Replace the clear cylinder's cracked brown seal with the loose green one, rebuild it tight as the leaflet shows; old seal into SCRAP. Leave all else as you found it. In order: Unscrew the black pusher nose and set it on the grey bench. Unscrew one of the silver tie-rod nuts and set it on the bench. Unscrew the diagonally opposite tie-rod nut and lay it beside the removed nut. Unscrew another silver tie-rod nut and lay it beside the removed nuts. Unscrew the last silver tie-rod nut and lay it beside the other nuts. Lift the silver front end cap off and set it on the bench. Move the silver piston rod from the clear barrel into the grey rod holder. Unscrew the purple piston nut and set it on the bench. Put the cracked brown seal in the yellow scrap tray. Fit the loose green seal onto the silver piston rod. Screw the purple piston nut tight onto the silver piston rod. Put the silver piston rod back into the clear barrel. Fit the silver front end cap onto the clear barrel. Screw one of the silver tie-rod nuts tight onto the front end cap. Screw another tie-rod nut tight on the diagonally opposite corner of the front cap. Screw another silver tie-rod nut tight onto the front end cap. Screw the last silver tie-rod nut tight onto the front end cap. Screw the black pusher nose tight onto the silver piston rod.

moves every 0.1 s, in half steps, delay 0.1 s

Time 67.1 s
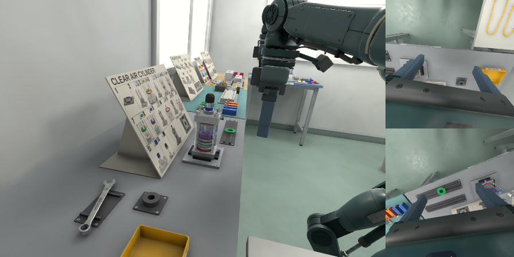C521 R566529448500600499463499407110e626486492 L547539367501600500463500407110e571497297

hold
R500494500 L500494500
R500480500e500482500 L500480500e500482500
R500464500e500464500 L500464500e500464500
R500454500e500454500 L500454500e500456500
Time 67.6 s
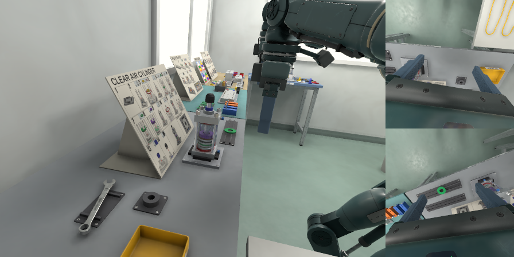C521 R566524448500600499463499407110e626482492 L547535367501600500463501407110e571493297

R500452500e500454500 L500452500e500454500
R500456500e500456500 L500458500e500456500
R500468500e501464502 L500468500e502462499
Re501482502 L500486500e501480497
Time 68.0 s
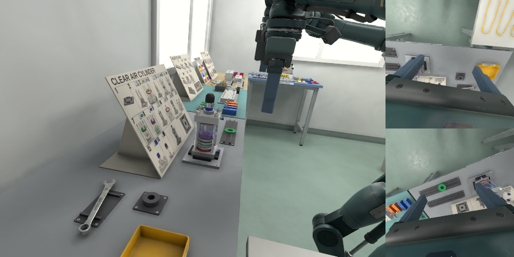C521 R566514448499600499463499407110e626472492 L547525367501600500463500407110e571484297

hold
hold
hold
hold
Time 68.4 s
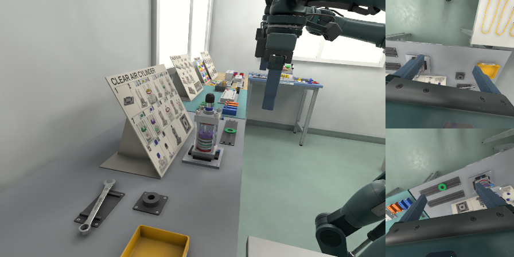C521 R566515448500600499463499407110e626472492 L547525367501600500463501407110e571483297

hold
B507502504
B519506511
B533510519
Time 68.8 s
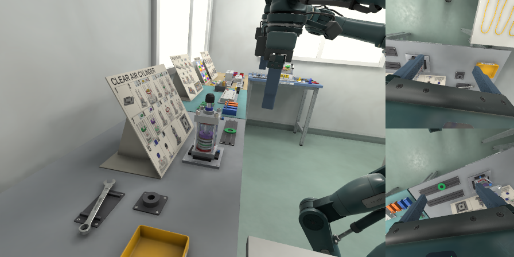C521 R560514446499600499465499406110e621472492 L542525365500600500465500406110e568483296

B544514525
B552517530
B555518532
B553518531
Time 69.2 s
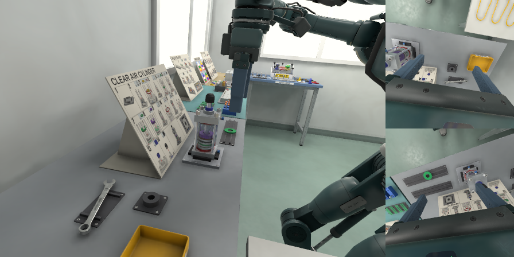C521 R533515438500600499472499404110e589472488 L522525356501600500472501404110e553483288

B548516528
B539513523
B528509517
B514505509
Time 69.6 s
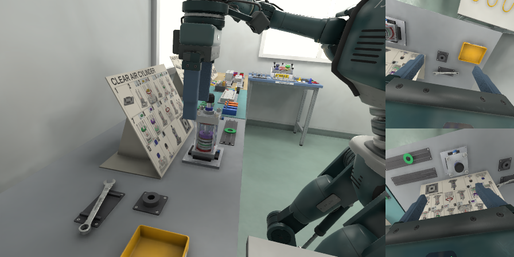C521 R510515429500600499479499402110e562472483 L505525346501600501479501402110e542483280

hold
hold
hold
hold
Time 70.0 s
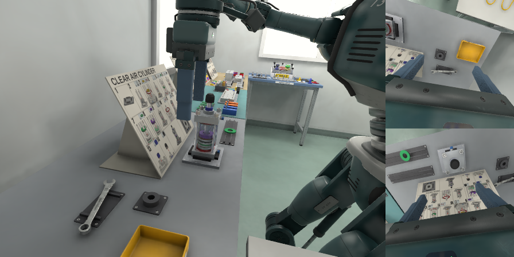C521 R510515428500600499480499402110e561472482 L505525345501600500480501402110e541483280

hold
hold
R503502501497502499460 L502498504500502500460
R508512511485508492460 L503496523502508499460
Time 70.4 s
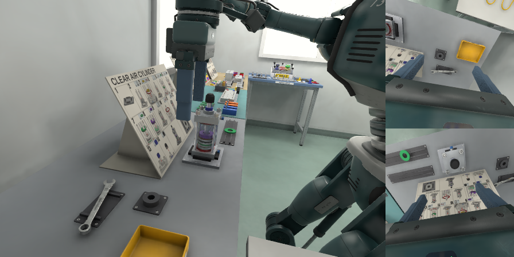C521 R510515428501600497479497402104e561472483 L505525346501600501479501402101e541483280

R516522521467514486460 L507490546502518499460
R521528527458520482460 L511486576501528497460
R523528526456524481460 L516482596501534497460
R522526524456528481460 L518484604501538497465
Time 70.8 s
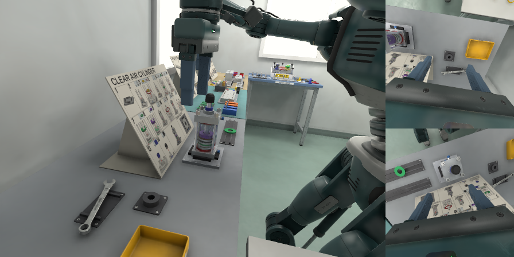C521 R515521434511593465461472412068e568482493 L508522363503600501457502410065e534482291

R520524521456528481468 L519486606500538500500
R517522518456528481500 L519490606498536501500
R516520517456530481500 L519496606498534501500
R515518515458532482500 L519504606499532503500e481490595
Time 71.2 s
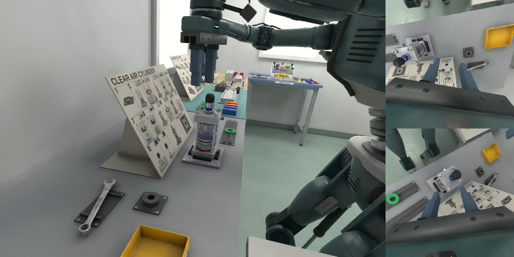C521 R518525438512577437441455433040e579493503 L512520384503600499437501423044e526480312

R514518513460532481500 L521512607499530503500e488492595
R512516509459532479500 L520522605501526502500
R509516509461534478500 L518530601502524504500
R509516509463534477500 L517534591502520504500
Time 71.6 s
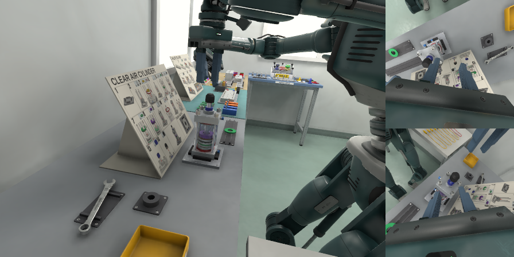C521 R520529440503552415420450466040e591501508 L517525407501600499422500438044e525480334

R508516507463534477500 L517534577504516503500
R506516503462534475500 L510526556503510501500
R505518502463534474500 L505516531501506502500
R507520496464532472500e541516509 L502508512
